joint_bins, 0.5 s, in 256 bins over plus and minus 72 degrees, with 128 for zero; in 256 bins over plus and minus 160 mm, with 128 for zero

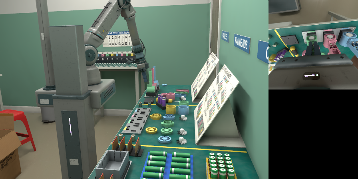R joints 45 34 16 121 -50 27 -77, 421 -273 912, 0 -22 -97, 100 -1 0, 6. Torso joints 583. Base. Camera -1285 -548 1285, 95 20 -24, 20 -98 -4

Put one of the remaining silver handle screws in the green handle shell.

128 130 126 126 127 128 128 0 128 128 128 128
